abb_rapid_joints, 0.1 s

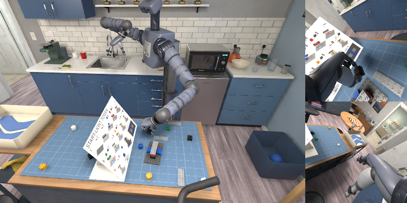R joints 112 16 -79 126 82 -104 107, 373 10 447, 0 0 -100, 100 0 0, 96, tips 15 -12 123, 21 106 124, 4 106 125, -13 107 122, -28 104 102. L joints -21 54 27 82 95 -84 -86, 336 529 104, 0 -1 -100, -49 87 -1, 14, tips 15 -27 124, 16 -66 125, 6 -45 63, -10 -43 56, -22 -42 51. Torso joints 904. Base. Camera 599 1170 819, -33 -75 -57, -91 41 -1
T_ROB_R: MoveAbsJ [111.9,16.4,-79.1,126.0,81.8,-103.6,107.3], vmax, fine, tool0;
T_ROB_R: g_MoveTo 96.0;
T_ROB_R: Set_thumb [14.9,-12.0,123.1];
T_ROB_R: Set_index [21.1,105.7,124.2];
T_ROB_R: Set_middle [3.9,106.3,125.3];
T_ROB_R: Set_ring [-12.5,106.7,121.6];
T_ROB_R: Set_little [-28.2,104.4,102.2];
T_ROB_L: MoveAbsJ [-21.4,54.3,27.2,82.3,94.5,-83.5,-85.8], vmax, fine, tool0;
T_ROB_L: g_MoveTo 14.2;
T_ROB_L: Set_thumb [15.0,-26.6,124.1];
T_ROB_L: Set_index [15.7,-66.3,125.2];
T_ROB_L: Set_middle [6.5,-45.3,62.5];
T_ROB_L: Set_ring [-10.0,-43.3,55.5];
T_ROB_L: Set_little [-22.0,-41.7,50.6];
Set_torso [904.4];
Set_base [0.0,0.0,0.0];

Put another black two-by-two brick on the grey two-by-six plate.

T_ROB_L: MoveAbsJ [-20.3,55.6,31.5,74.7,93.8,-81.1,-81.6], vmax, fine, tool0;
T_ROB_L: g_MoveTo 0.0;
T_ROB_L: Set_thumb [19.3,-64.0,108.1];
T_ROB_L: Set_index [21.9,-29.2,107.2];
T_ROB_L: Set_middle [6.5,-45.3,62.4];
T_ROB_L: Set_ring [-10.1,-43.6,55.4];
T_ROB_L: Set_little [-21.7,-41.7,50.5];
